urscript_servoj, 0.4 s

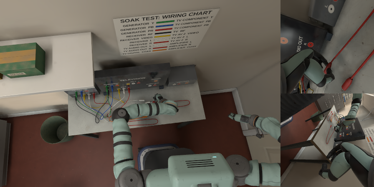R joints 67 125 -95 129 165 -24 -116, 344 -405 124, 39 -12 -91, 29 96 0, 8, tips 15 24 90, 15 54 92, 5 36 62. L joints 85 25 -88 93 83 -119 126, 497 43 30, -8 40 -91, -100 -6 7, 2, tips 15 -29 90, 16 -49 91, 6 -37 55. Torso joints 201. Base. Camera 224 171 1218, 28 -3 -96, -11 -99 0
servoj([1.1622, 2.1904, -1.6650, 2.2506, 2.8757, -0.4248, -2.0301]) # right
rq_move(229) # right
set_thumb([0.015, 0.024, 0.090]) # right
set_index([0.015, 0.054, 0.092]) # right
set_middle([0.005, 0.036, 0.062]) # right
servoj([1.4797, 0.4284, -1.5370, 1.6301, 1.4471, -2.0781, 2.2049]) # left
rq_move(249) # left
set_thumb([0.015, -0.029, 0.090]) # left
set_index([0.016, -0.049, 0.091]) # left
set_middle([0.006, -0.037, 0.055]) # left
set_torso([0.201])
set_base([0.000, 0.000, 0.0000])

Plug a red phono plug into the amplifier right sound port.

set_index([0.015, 0.054, 0.091]) # right
servoj([1.4767, 0.4311, -1.5271, 1.6416, 1.4000, -2.0349, 2.1275]) # left
rq_move(255) # left
set_thumb([0.015, -0.031, 0.089]) # left
set_index([0.016, -0.046, 0.090]) # left
set_middle([0.006, -0.038, 0.054]) # left
set_base([0.000, 0.000, -0.0001])
